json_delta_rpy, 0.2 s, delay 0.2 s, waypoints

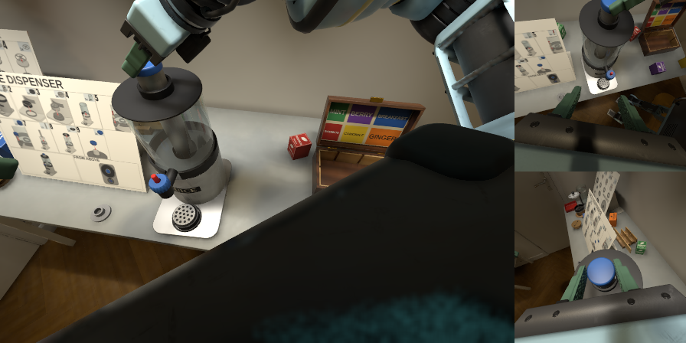R 517 -33 381, 57 53 -62, 68 -73 -1, 48. L 409 154 381, 25 -48 -84, -89 -46 0, 68. Base. Camera 153 -34 544, 49 -27 -83, -48 -88 0

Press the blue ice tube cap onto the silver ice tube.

{"right": {"position": {"x": 0.3, "y": 0.1, "z": -1.8}, "rotation": {"roll": -0.9, "pitch": 0.9, "yaw": 0.0}, "grip": 0.35}, "left": {"position": {"x": 1.4, "y": 0.2, "z": -0.1}}, "base": {"forward": -0.1, "left": -0.3, "turn_left": 0.0}}
